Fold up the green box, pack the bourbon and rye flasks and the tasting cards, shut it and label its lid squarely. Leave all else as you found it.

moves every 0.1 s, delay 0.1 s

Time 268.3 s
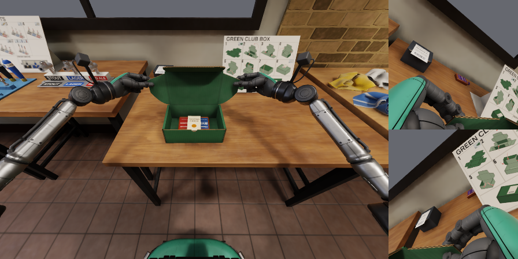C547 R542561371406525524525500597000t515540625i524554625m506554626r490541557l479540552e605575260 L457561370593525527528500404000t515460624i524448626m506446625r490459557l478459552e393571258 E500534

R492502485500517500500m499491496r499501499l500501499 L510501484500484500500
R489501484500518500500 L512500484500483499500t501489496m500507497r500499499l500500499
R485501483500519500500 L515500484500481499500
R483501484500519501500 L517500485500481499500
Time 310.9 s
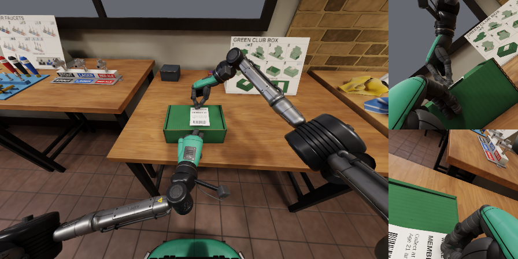C547 R505585367488598483406494534000t517545623i525552626m506546622r490543556l478541551e566555295 L503598327510569572491572431023t515473625i524434625m507435625r490460566l478461559e413592255 E500534

hold
R501509499 Lm499498500
R501508493i498493498
R500507486i498494498
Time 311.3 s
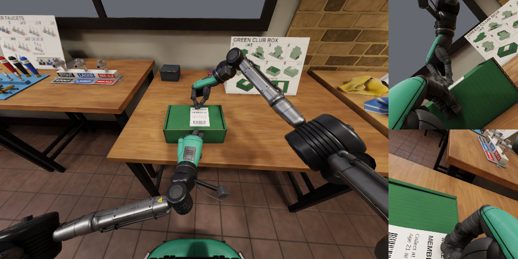C547 R505585366488598484406494535000t516546622i525552626m506546622r490543556l478541551e568556294 L503598327510569572491572432023t515473625i524434625m506435625r490460566l478461559e413592255 E500534

R500506481 Lm500497501
R500505480i497493497 Lm500496502
R500505481
R500505482 Lm500496502
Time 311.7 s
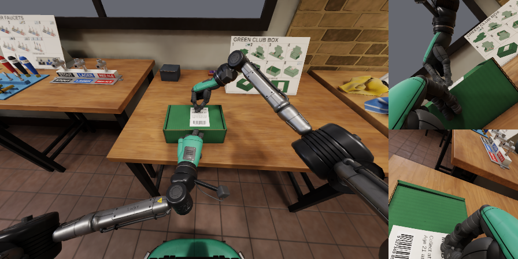C547 R505585359488598484406494535000t516545623i524552626m505546622r490543556l478541551e574561291 L503598327510569572491572432023t515473625i524434625m506435625r490460566l478461559e413592254 E500534

R500504482 Lm500496501
R500504481 Lm500495501
R500504481
R500504482
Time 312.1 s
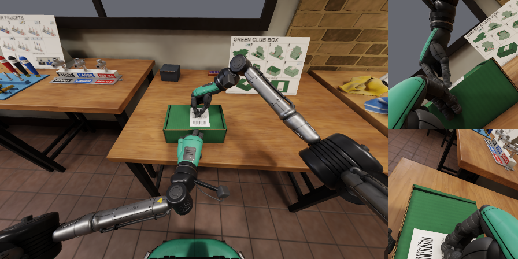C547 R505585351488598484406494535000t516545623i524552626m505546622r490543556l478541551e579565288 L503598327510569572491572432023t515473625i524434625m506435625r490460566l478461559e413592254 E500534

R500504482
R500504482 Lm500495501
R500504481
R500504482 Lm500494502
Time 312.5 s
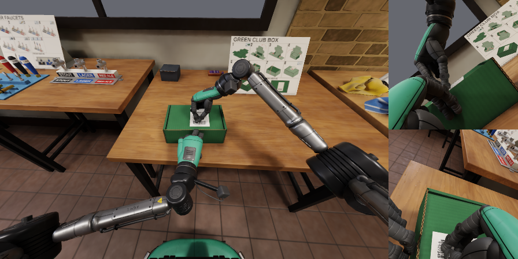C547 R505585345488598484406494535000t516545623i524552626m505546622r490543556l478541551e582567285 L503598327510569572491572432024t515473625i524434625m506435625r490460566l478461559e413592254 E500534

R500504489
R500504496
hold
R500503499
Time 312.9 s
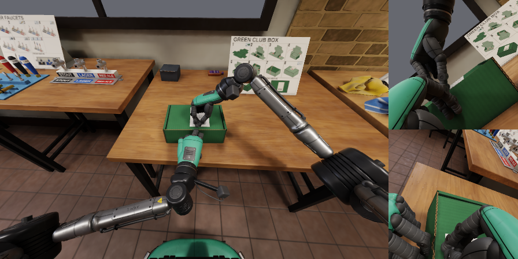C547 R505585340488598483406494535000t516545623i524552626m505546622r490543556l478541551e585569283 L503598327510569572491572432024t515473625i524434625m506434626r490460566l478461559e413592254 E500534

R501500499 L497498502499501500500
R505482501499501501500t500501499i499499499m501506502r500499502l500499501 L481487498495504500500
R511463505499502502500t499488501i500509500m501515503r500498506l500499503 L463475494491507499500
R524459511498506505500t499480502i500515500m500516502r500499506l501498507 L454468498490508499500m500499500e444456495
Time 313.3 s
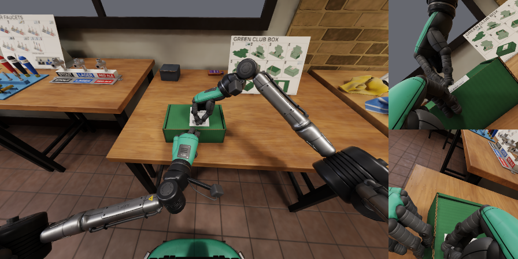C547 R507577340486598482407493536000t517544622i524554626m506551623r490542558l478541552e585566284 L495593325514573566487568428026t515473625i524434625m506429627r490460566l478461559e403586252 E500534

R537467515497511509500t498481502i501513500m500518502r500499504l501499504 L452467508491508499500m500503499e447446496
R545475518497513511500i500510500r500500502 L453467519492506500500m500504499e454443493
R547477519497514511500t500496500r500500502l500500502 L454467526493505500500e463443490
R546477518497514511500l500499502 L454467529493504500500m500502499
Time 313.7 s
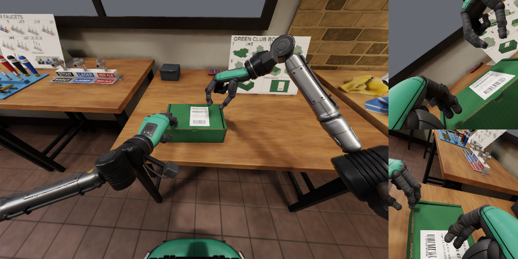C547 R524565348469594483417482552029t515525624i524569626m506569625r490541563l479539557e594563280 L475579332520580556480559422025t515473625i524434625m506433626r490460566l478461559e383562249 E500534

R542479517497513510500r500500502l500500502 L452468529492504500500
R526486511499508506500r500500502l501500502 L452468529493504500500
R509496504500503502500 L456469527494504500500
R500500500r500499501 L473480517496502499500
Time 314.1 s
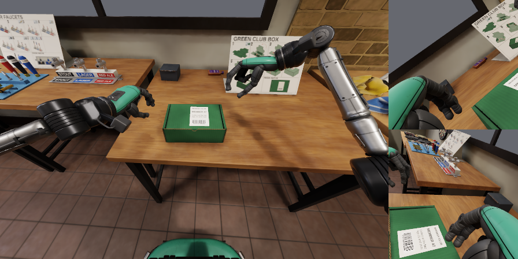C547 R536558353458590485426476563030t515525624i524570626m506569625r490541565l479539560e598563278 L455565344523586546475551418024t515473625i524434625m506434625r490460566l478461559e376544243 E500534

L490493506
hold
hold
hold
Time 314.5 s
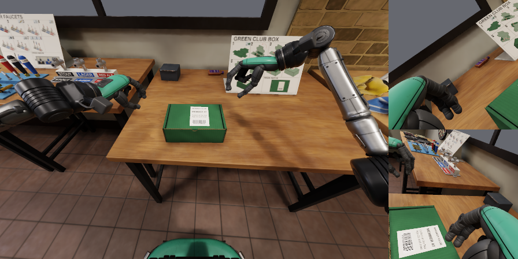C547 R536558353458590485426476563030t515525624i524570626m506569625r490540566l479539560e598562278 L453563345524586545475550417024t515473625i524434625m506434625r490460566l478461559e375543243 E500534

hold
L501501499
L501500497
R500500499 L501500497
hold
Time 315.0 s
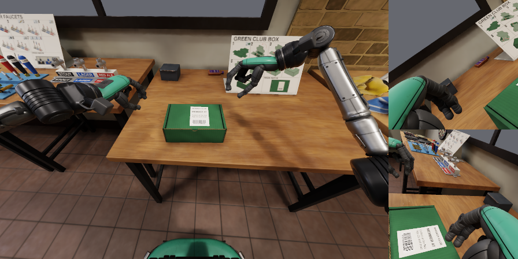C547 R535558353458590485426476563030t515525624i524570626m506569625r490540566l479539560e598562278 L453564344524586545475550417024t515473625i524434625m506434625r490460566l478461559e375543243 E500534

hold
hold
hold
hold
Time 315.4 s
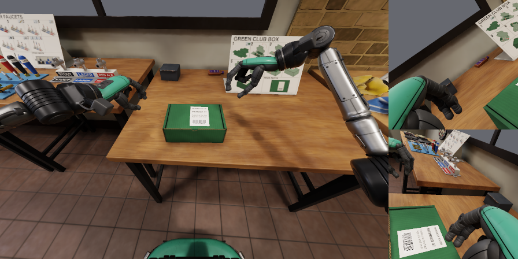C547 R535559353458590485426476563030t515525624i524570626m506569625r490540566l479539560e598563278 L453564344524586545475550417024t515473625i524434625m506434625r490460566l478461559e375543243 E500534

hold
hold
hold
hold
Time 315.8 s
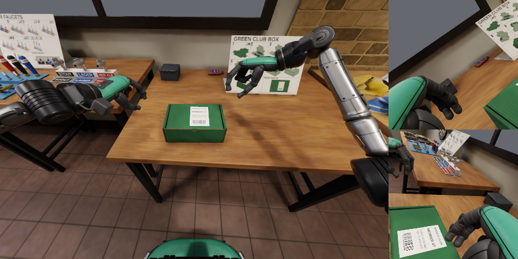C547 R535559353458590485426476563030t515525624i524570626m506569625r490540566l479539560e598563278 L453564344524586545475550417024t515473625i524434625m506434625r490460566l478461559e375543243 E500534

done
